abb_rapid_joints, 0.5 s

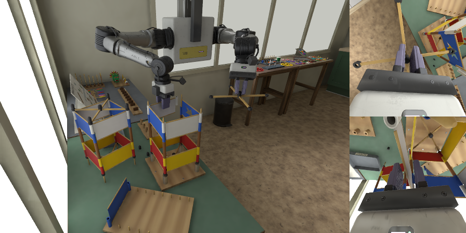R joints 107 63 -119 104 93 -76 -67, 498 -388 297, 0 -3 -100, 96 27 -1, 26. L joints 92 -12 -86 35 84 -66 10, 706 -143 391, 37 -29 -88, -62 -79 1, 14. Torso joints 403. Camera 1247 -675 676, -80 37 -48, 42 91 -1
T_ROB_R: MoveAbsJ [106.8,62.7,-118.8,103.6,93.1,-75.8,-66.9], vmax, fine, tool0;
T_ROB_R: g_MoveTo 25.8;
T_ROB_L: MoveAbsJ [91.8,-12.1,-85.8,35.3,83.6,-66.0,10.2], vmax, fine, tool0;
T_ROB_L: g_MoveTo 14.4;
Set_torso [402.8];

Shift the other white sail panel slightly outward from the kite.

T_ROB_R: MoveAbsJ [112.6,62.1,-118.4,102.9,96.8,-80.6,-65.9], vmax, fine, tool0;
T_ROB_L: MoveAbsJ [91.9,-12.1,-85.8,35.2,83.6,-66.0,10.1], vmax, fine, tool0;
T_ROB_L: g_MoveTo 0.0;
